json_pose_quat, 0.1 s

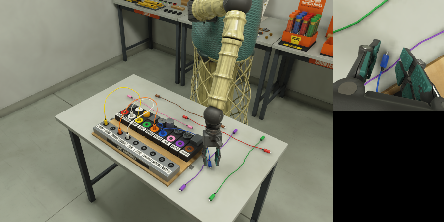R 852 -285 58, 23 -2 -97, -8 -100 0, 42. Base. Camera 1741 -568 1034, -80 7 -60, 9 100 -1
{"arm": {"position": [0.852, -0.285, 0.058], "rotation": [0.004, 0.993, -0.042, 0.114], "gripper": 0.042}, "base": [0.000, 0.000, 0.000]}

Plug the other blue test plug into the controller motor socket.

{"arm": {"position": [0.852, -0.285, 0.054], "rotation": [0.005, 0.994, -0.043, 0.105]}}
